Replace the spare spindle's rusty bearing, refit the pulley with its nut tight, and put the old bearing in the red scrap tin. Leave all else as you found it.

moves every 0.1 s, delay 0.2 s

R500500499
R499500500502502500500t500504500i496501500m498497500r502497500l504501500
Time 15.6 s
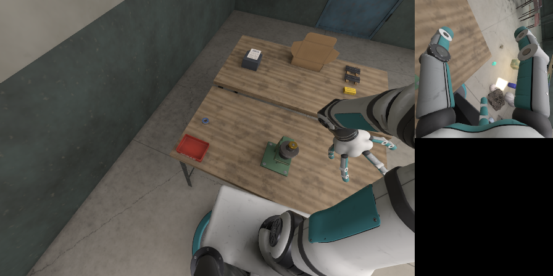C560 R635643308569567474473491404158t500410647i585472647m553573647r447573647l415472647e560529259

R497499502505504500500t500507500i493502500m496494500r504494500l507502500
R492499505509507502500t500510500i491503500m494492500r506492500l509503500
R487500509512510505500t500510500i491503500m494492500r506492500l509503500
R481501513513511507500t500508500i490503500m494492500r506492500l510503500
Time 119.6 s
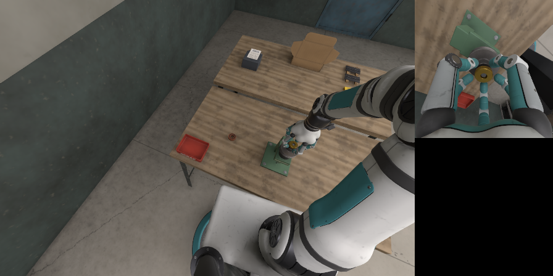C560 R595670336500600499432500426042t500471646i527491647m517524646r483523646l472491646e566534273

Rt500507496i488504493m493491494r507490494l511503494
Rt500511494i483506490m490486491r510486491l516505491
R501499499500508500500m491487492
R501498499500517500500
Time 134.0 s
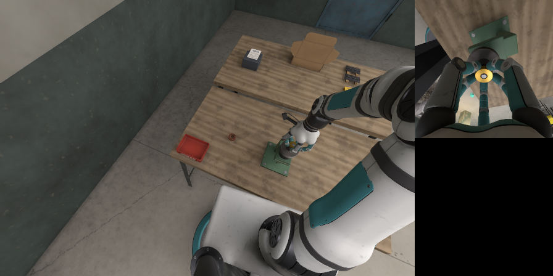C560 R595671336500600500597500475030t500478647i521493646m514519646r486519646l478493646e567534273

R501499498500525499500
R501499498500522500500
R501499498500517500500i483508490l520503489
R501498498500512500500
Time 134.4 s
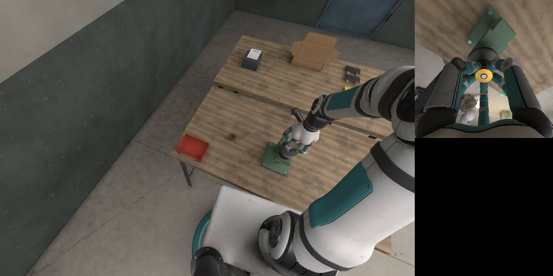C560 R595671336500600500573500431030t500478647i521492646m515518646r487519646l478494646e567534273

R501498498500509500500i484510490m484487489l521501489
R501499498500508500500
R501499498500508500500
R501498498500508500500i484511490r508483490l521500489
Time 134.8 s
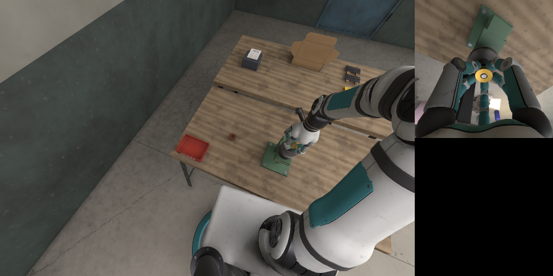C560 R595671336500600500563499422030t500478647i521491646m515518646r488519646l478494646e566534273

R501498498500508500500
R501499498500508500500i484512490m483487489l521499489
R501499498500508500500
R501498498500508500500
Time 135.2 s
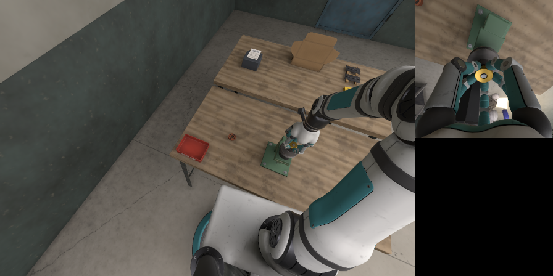C560 R595671336500600500554500416030t500478647i521491646m515518646r488519646l478494646e566534273

R501498498500508500500i484513490m483488489r507482490l521498489
R501499498500508500500
R501498498500508500500i485514490l522497489
R501498498500508500500
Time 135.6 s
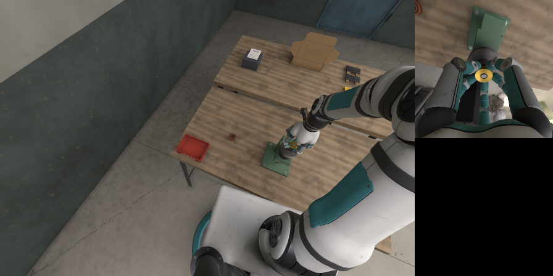C560 R595671336500600500543500410030t500478647i521491646m514518646r488519646l478494646e566534273

R501499499500509500500
R501499499500499500500t500515492i484515489m487486490r505482490l522496489
hold
Rr505480490l518506490
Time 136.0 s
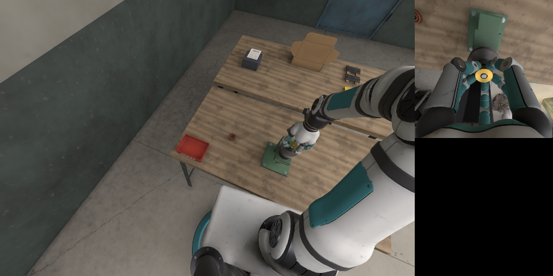C560 R595671336500600500536500407029t500478647i521491646m512519646r489520646l480490646e567534273

Ri485514490m489485490l516509491
Rm489484490l516511491
Rt500514493i490510494m492487493r505483492l512508494
Rt500503499i499507499m496493497r501489497l501504500
Rt500479506i531494507m510512504r488511504l472494507
Rt500451505i564482501m531539505r469538505l437483501
Rt500441501i579472487m537548502r465549502l419478487
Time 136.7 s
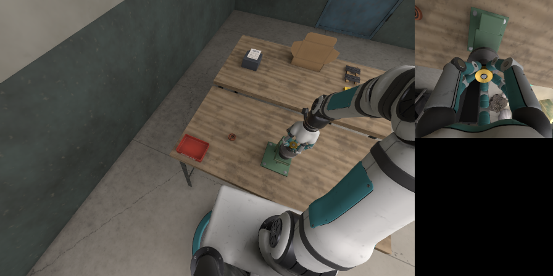C560 R595671336500600500540499408030t500478647i521492646m512520646r487520646l480488646e566534273

Rt500458496m527535498r472541496
Rt500477495i530488484m517522494r485523494
Rt500489496i512495491l487496491
Rt500493497i510496491l490497492
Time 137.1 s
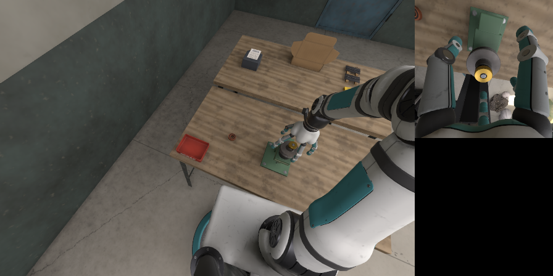C560 R595671336500600500539499408147t500418650i600468640m547564650r451566650l401468640e566534273

Rt500503499m501501499r500500499l492497493
R500495498t500510499m497497499r503497499
R500489498t500513500m495494499r505494499
R499478499500498500500t500511499m494492499r506492499
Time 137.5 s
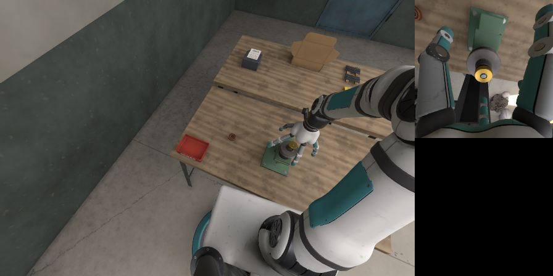C560 R595671336500600500539499408158t500411647i610464631m553572647r448572647l390464631e566534273

R498469501500497500500t500507500m494492500r506492500
R493467505500496500500t500505500m494492500r506492500
R487472510500495500500t500504500m494491500r506492500
R478484516500493500500t500504500m494491500r506491500
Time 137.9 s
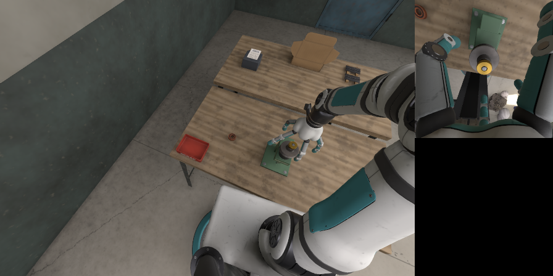C560 R594663336500600500542499409137t500426646i612463629m546563647r455563647l388463629e564532268

R471497521500492501500t500505500m493491500r507491500
R466511525500491501500t500507500m493491500r507490500
R464520528500490500500t500508500m493490500r507490500
R464526527501489500500t500508500m493490500r507490500
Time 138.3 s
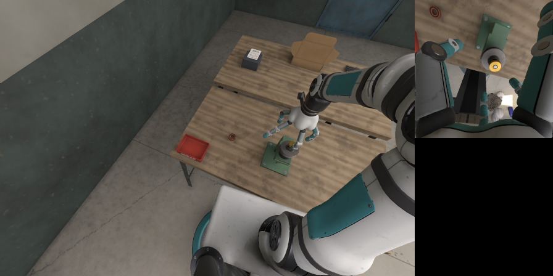C560 R585656343500600500550499414117t500431647i612463629m538553647r462553647l388463629e561531267

R465530525501488501500t500508500m493490500r507491500
R467532523501488501500t500507500m493491498r507491498
R468534523501488501500t500508500m493491494r507491494
R469535523501488501500t500509500m493491491r507491491
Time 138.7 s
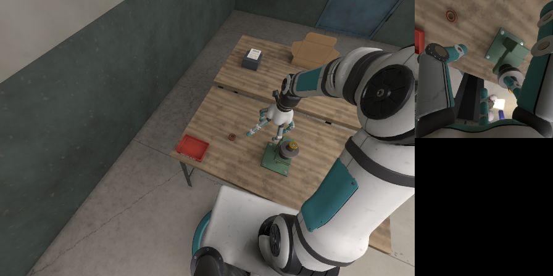C560 R568668356500600499565499424088t500442647i612463629m529540647r471540647l388463629e558538284

R470536522501489501500t500510500m496495494r504494494
R472538521501489500500t500511496m498496495r502496495
R473539520501489500500t500511492
R473540519501489501500t500508493m499498498r501498498
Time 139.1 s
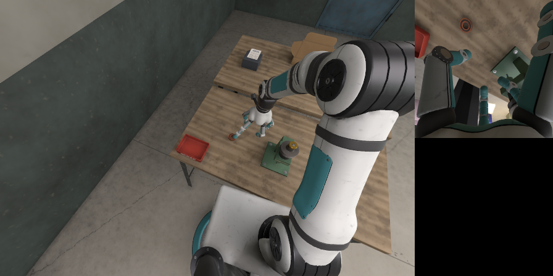C560 R554684367500600500577500437064t500453647i612463629m521530638r479530638l388463629e553548299

R474540518501489501500t500502502i500500501m498497498r502497498l501501502
R477540517501490500500t500500499m500500499r500500499l499500500
R481539514501492500500t500503496
R487533509501494501500t500506495i497501502m498498499r502498499l502501502
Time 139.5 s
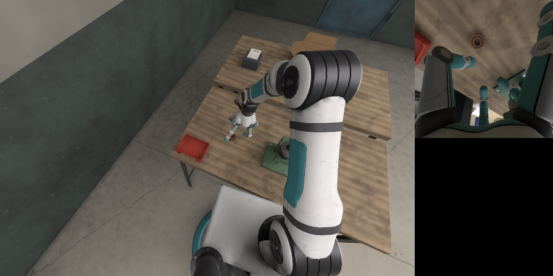C560 R544700374500600500586500449055t500462641i613463629m520528636r480527636l388463629e549558310

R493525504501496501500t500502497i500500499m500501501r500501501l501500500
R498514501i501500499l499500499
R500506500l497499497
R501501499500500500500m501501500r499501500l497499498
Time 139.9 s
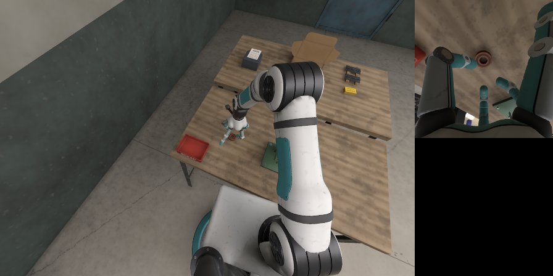C560 R538715379500600500590500457050t500466637i611464631m519527635r481527635l390464631e545570318

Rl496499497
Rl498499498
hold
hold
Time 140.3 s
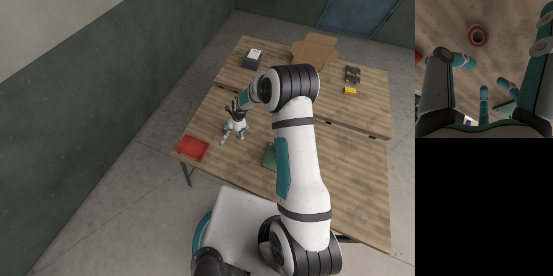C560 R538716379500600500591500458054t500465636i613463629m520528636r480528636l388464630e545571319

R494499507
R487499515
R483499519
R484499517
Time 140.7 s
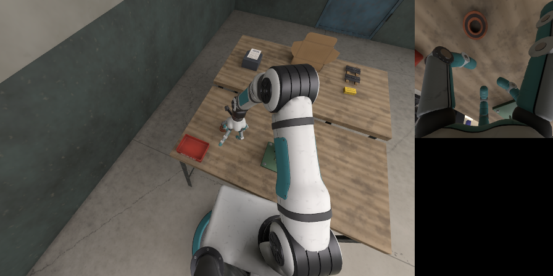C560 R536716381500600500591500458054t500465636i613464629m521528636r480528636l387463629e543573320

R489499512
R496499506
R499498501
hold
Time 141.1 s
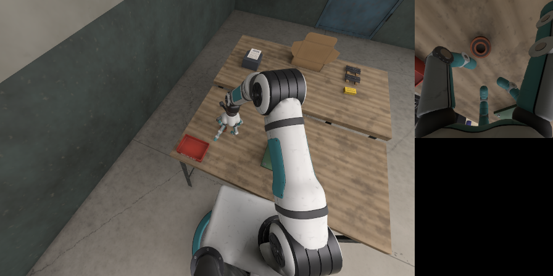C560 R530717388500600500591500458054t500465636i613464629m521528636r480528636l387463629e541577321

hold
hold
R495499506
R490499512
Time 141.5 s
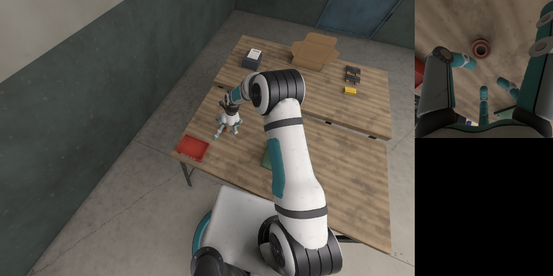C560 R530716388500600500591500458054t500465636i613464629m521528636r480528636l387463629e541577321

R488499514
R489499513
R493499509
R497499503
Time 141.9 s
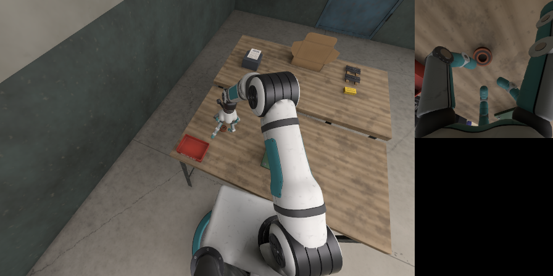C560 R526717392500600500591500458054t500465636i613464629m521528636r480528636l387463629e539580322

hold
R500498500
hold
R500499499
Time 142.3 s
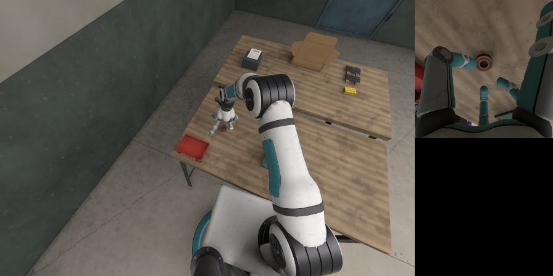C560 R524716395500600500591500458054t500465636i613464629m521528636r480528636l387463629e538582323

R500500498
R501507499
R501514499
R501521499
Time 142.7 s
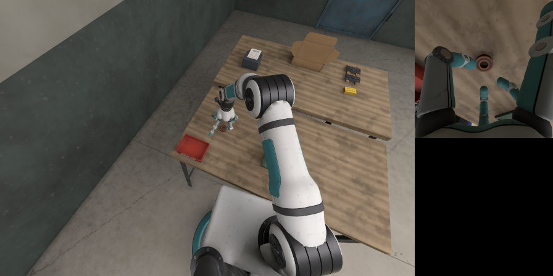C560 R524717395500600500591500458054t500465636i613464629m521528636r480528636l387463629e538582323

R500523499
R500521499
R501516499t500502498m499498498r501498498
R501509499t500505496m497496497r503495497
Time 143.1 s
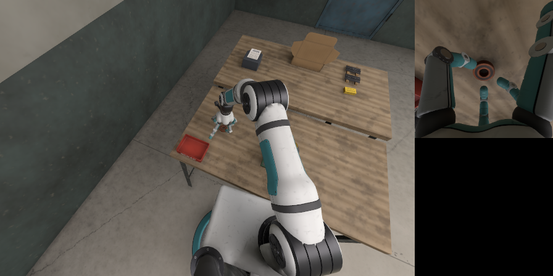C560 R524727395500600500591500458054t500465636i613464629m521528636r480528636l387463629e537591326

R501505498t500508496m495493497r505493497
R500501499t500510498m494492498r506492498
Rt500503499i498500502m498497498r502497498l501501501
Rt500512493i494502505m493491493r507490493l504501504
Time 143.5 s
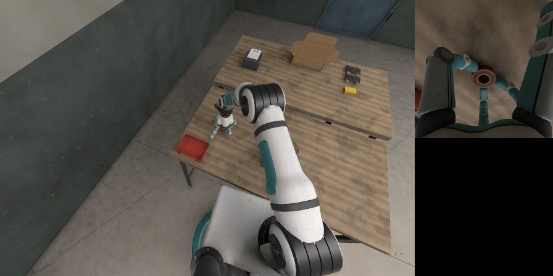C560 R524730395500600500591500458043t500471634i613464629m517524634r483524634l387463629e537593327

Rt500521484m488484486r512484486l506502506
R501498499i494502505r512484487l506502505
R501492499t500519487i494502505m488483488r513482487l507502506
R500485499t500517488i494502505m489486491r511484490l507502505
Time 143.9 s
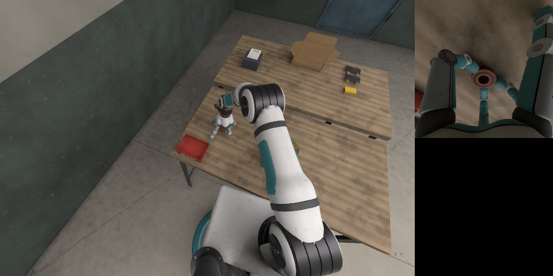C560 R524731395500600500591500458041t500472633i607465634m517523632r483523632l391464633e537593327

R498476497i494502504
R494470493501500501500t500518487i494502504l503501502
R483468485501500502500t500520485i493502504m488485488r512483487l504502503
R473471477501500503500t500522483i493502504m487483487r513481486l505502503
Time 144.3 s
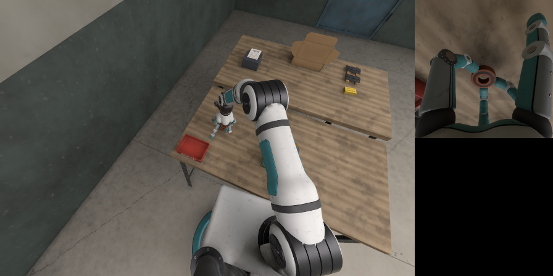C560 R523724395500600500591500458040t500472633i600467639m517522633r483523633l400467640e537589325

R466477471501500503500t500524481i494502503m486481485r514480484l503501502
R463482469501500504500i495502503
R462487467502500504500i495502502l501500501
R461490466502500504500l501500500
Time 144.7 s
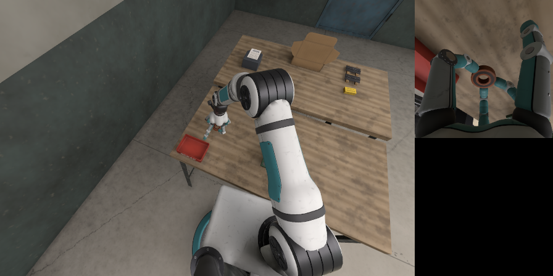C560 R509712383495600503590506458040t500472633i592470644m517522633r483523633l404469642e532573317

R460494466501500504500m486482485l499500499
R461497467501500504500l497499498
R462501467501500503500
R465505470501500503500
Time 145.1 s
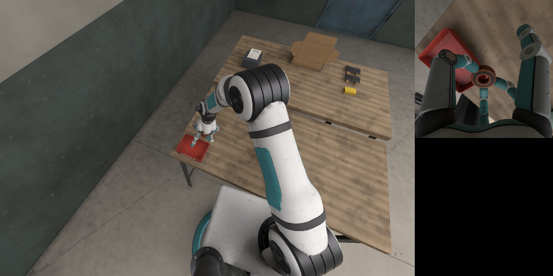C560 R494710371490599505590511458040t500472633i589471645m516522633r483523633l406470644e526567311

R475509478501499503500
R486512486
R494509493
R498505497500500501500
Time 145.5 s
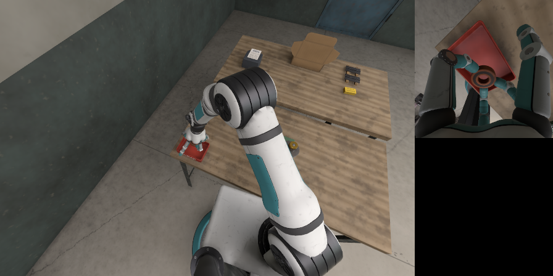C560 R481713361486599507590515458040t500472633i589471645m516522633r483523633l401468641e518566307

hold
hold
hold
R498503500
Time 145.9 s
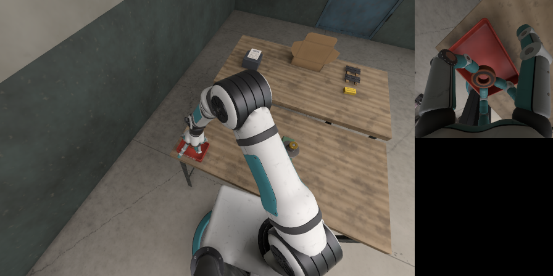C560 R479715359486599507590516459040t500472633i589471645m516522633r483523633l401468640e517568307

R495509501
R496517501
R499523499
R501522499
R501517498
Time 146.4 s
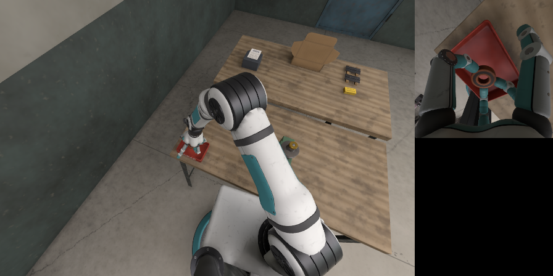C560 R478720360486599507590516459040t500472633i589471645m516522633r483523633l401468640e515571309

R501510499
R501506499t500519486m489486490r511484489
R501502499t500507496m496495497r504494497
Rt500499500m500500501r500500501
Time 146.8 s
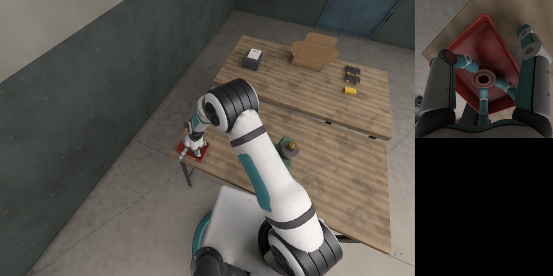C560 R478728360486599507590516459040t500472633i589471645m516522633r483523633l401468640e513578312

Rm500501500r500501500
Rm500501500r500501500
R500499499t500500499m500501499r500501499
Rt500498499i502499499m502502499r498502499l499500499
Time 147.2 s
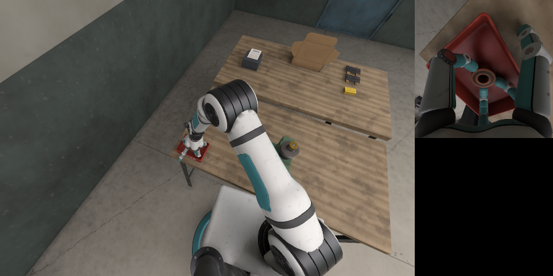C560 R478729360486599507590516459044t500469634i589471645m517523633r482524634l401468640e513578312

Rt500495500i509497495m504505502r497504502l495498496
Rt500496501i513496493m503504502l491497493
Rt500499501i517494489r499502502l492497494
Ri514495491
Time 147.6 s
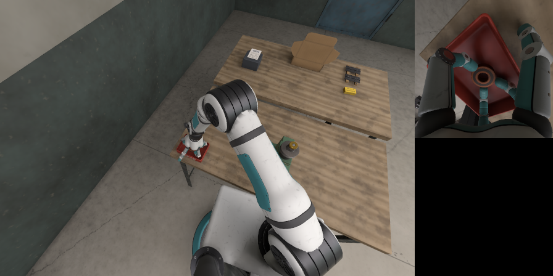C560 R478729360486599507590516459048t500467633i591471644m519525633r481526633l401468641e513578312

Ri511496492l493498494
Rt500500501i506498495l494498494
Ri503499497l496499496
Rl496499496
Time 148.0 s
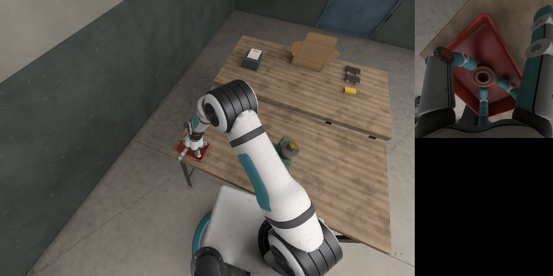C560 R478729360486599507590516459052t500466634i610464632m520528634r480528635l393465634e513578312

R501498499i503499497l496499496
R501495499l496499496
R501489499l496499496
R501479499
R500468499501500500500t500499501m500501502r499501501l496499496
